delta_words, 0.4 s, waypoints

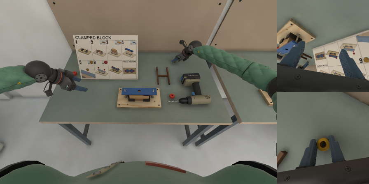R 296 703 818, -39 84 38, 70 0 71, 27. L -308 549 437, 44 83 34, -61 0 79, 75. Base. Head 0 54. Camera 1512, 0 82 58, 100 0 0

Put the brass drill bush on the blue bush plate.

R left 4 up 69 near 5 close 5 L left 41 down 21 away 57 cw 4 close 18 B500500500 E500500
